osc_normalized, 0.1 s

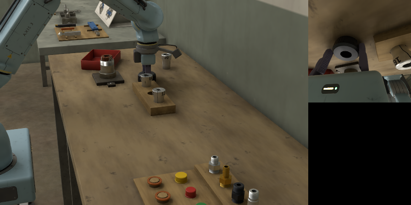R 563 124 19, 0 -1 -100, -15 -99 1, 71. Camera 202 -1179 489, 26 89 -38, 96 -28 -1

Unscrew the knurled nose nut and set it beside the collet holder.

[0.000, 0.000, 0.000, 0.000, 0.000, 0.000, -1.00]
